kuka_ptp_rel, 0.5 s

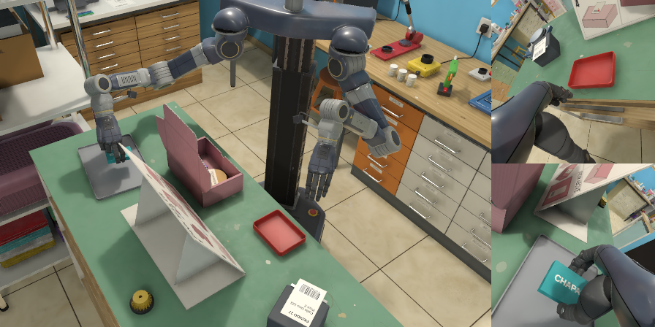R joints 69 63 -54 65 80 -86 -56, 511 -460 73, 1 -1 -100, 76 65 0, 50, tips 15 13 124, 24 78 125, 6 78 125, -10 42 56, -22 41 51. L joints 54 47 -66 121 31 -98 35, 457 201 100, 0 0 -100, -100 0 0, 96, tips 15 12 123, 21 -106 124, 4 -106 125, -13 -107 122, -28 -104 102. Torso joints 569. Base. Camera 1471 286 1068, -71 -22 -67, -31 95 3

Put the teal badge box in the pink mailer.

R: PTP_REL {A1 20.74, A2 -8.90, A3 -1.49, A4 25.80, A5 3.27, A6 -12.69, A7 1.74}
R: GRIP(35.1)
L: PTP_REL {A1 0.04, A2 -0.14, A3 -0.17, A4 -0.16, A5 -0.17, A6 0.21, A7 -0.07}
SET_torso({t1 1.0})
